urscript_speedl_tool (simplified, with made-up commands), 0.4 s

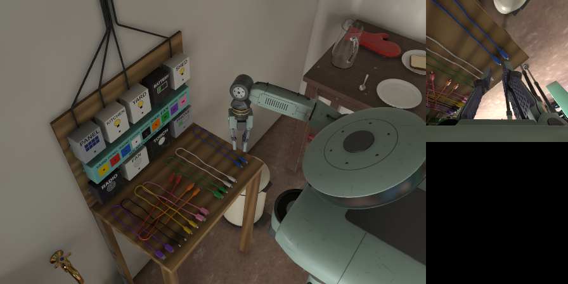R 96 1147 952, 1 98 -20, 100 0 5, 22. Base. Camera 1250, 0 77 64, 100 0 0

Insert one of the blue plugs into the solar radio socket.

speedl(in_tool([0.055, 0.049, 0.073, -0.25, 0.10, -1.45]), a=5)
rq_move(208)
set_base([0.000, 0.000, 0.000])
